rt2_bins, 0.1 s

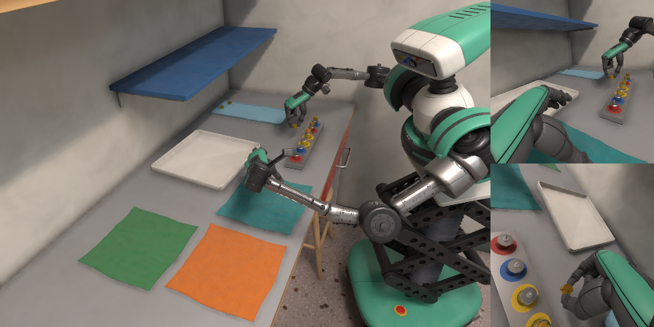R 479 -294 94, 0 1 -100, 98 21 0, 7, tips 16 31 124, 16 60 125, 7 45 63, -10 43 56, -22 42 51. L 581 34 115, -40 -54 -74, -45 82 -35, 96, tips 15 12 123, 21 -106 124, 4 -106 125, -12 -107 122, -28 -104 102. Base. Camera 606 964 760, 5 -83 -56, -100 -3 -5

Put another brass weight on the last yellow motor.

0 122 135 125 129 128 131 255 128 128 128 128 128 128 128 128 128 128 128 128 128 128 128 128 128 128 128 128 128 0 128 128 128 128 128 128 128 128 128 128 128 128 128 128 128 128 128 128
